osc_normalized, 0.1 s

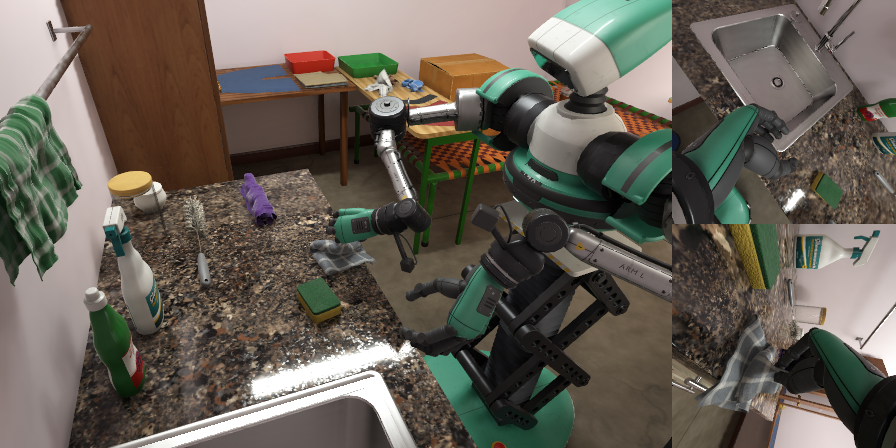R 493 -160 207, 2 -79 -62, 100 -2 6, 0, tips 14 35 125, 21 50 126, 1 51 125, -12 47 122, -28 49 109. L 518 240 343, 48 -66 -57, -42 -75 51, 40, tips 15 -19 125, 21 -74 125, 4 -75 125, -13 -75 121, -27 -77 109. Base. Camera 772 635 826, -26 -78 -57, -95 33 -1

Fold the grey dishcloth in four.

[-0.001, 0.029, -0.030, -0.053, 0.000, 0.002, 1.00, 0.000, 0.000, 0.000, 0.000, 0.000, 0.000, 0.000, 0.000, 0.000, 0.000, 0.000, 0.000, 0.000, 0.000, 0.000, 0.000, 0.000, 0.000, 0.000, 0.000, 0.000, 0.16, 0.000, 0.000, 0.000, 0.000, 0.000, 0.000, 0.000, 0.000, 0.000, 0.000, 0.000, 0.000, 0.000, 0.000, 0.000, 0.000, 0.000, 0.000]
